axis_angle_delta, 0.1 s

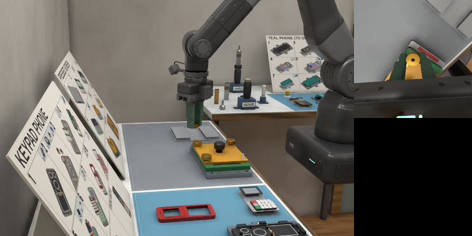R 467 -94 87, 0 -1 -100, -76 -65 0, 25. Base. Camera 717 1020 424, -17 -95 -27, -99 17 2

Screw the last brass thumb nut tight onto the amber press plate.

position: -3.0 4.4 0.0; rotation: 0.02 0.00 1.00 21.5; gripper: 1.7
base: 0.0 0.0 0.0
